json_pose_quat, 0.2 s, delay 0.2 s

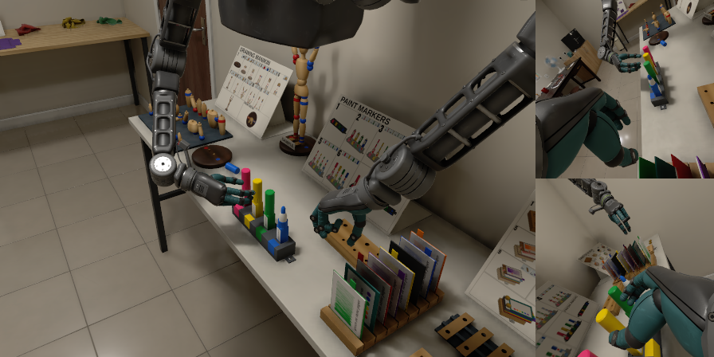R 99 -21 947, -91 24 -35, 26 96 -1, 52, tips 16 13 124, 24 79 126, 7 80 125, -11 42 61. L 140 330 1032, 1 0 -100, -26 97 0, 40, tips 15 -19 125, 24 -74 126, 6 -74 125, -10 -40 66. Base. Camera 683 706 1585, -57 -62 -54, -74 67 1
{"right": {"position": [0.099, -0.021, 0.947], "rotation": [0.567, -0.111, -0.813, -0.072], "gripper": 0.052, "thumb": [0.016, 0.013, 0.124], "index": [0.024, 0.079, 0.126], "middle": [0.007, 0.080, 0.125], "ring": [-0.011, 0.042, 0.061]}, "left": {"position": [0.140, 0.330, 1.032], "rotation": [0.003, -0.130, 0.991, 0.001], "gripper": 0.040, "thumb": [0.015, -0.019, 0.125], "index": [0.024, -0.074, 0.126], "middle": [0.006, -0.074, 0.125], "ring": [-0.010, -0.040, 0.066]}, "base": [0.000, 0.000, 0.000]}

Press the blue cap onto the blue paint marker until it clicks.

{"right": {"position": [0.110, -0.069, 0.949], "rotation": [0.459, -0.193, -0.862, -0.096], "gripper": 0.051, "thumb": [0.016, 0.013, 0.125], "index": [0.024, 0.080, 0.126], "middle": [0.006, 0.079, 0.125], "ring": [-0.010, 0.040, 0.066]}, "left": {"thumb": [0.016, -0.019, 0.125], "middle": [0.007, -0.075, 0.125], "ring": [-0.010, -0.040, 0.065]}}
